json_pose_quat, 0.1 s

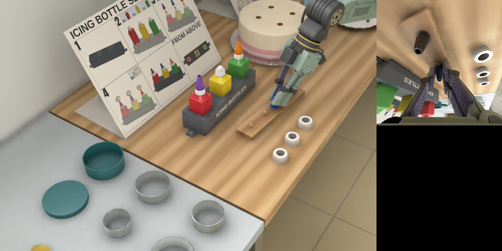R 600 132 42, 23 42 -88, -87 49 0, 16. Base. Camera 176 1087 869, 45 -60 -66, -82 -56 -5
{"arm": {"position": [0.600, 0.132, 0.042], "rotation": [0.212, -0.492, 0.835, 0.124], "gripper": 0.016}, "base": [0.000, 0.000, 0.000]}

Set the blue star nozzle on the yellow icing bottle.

{"arm": {"position": [0.600, 0.132, 0.061], "rotation": [0.213, -0.492, 0.835, 0.125], "gripper": 0.012}}
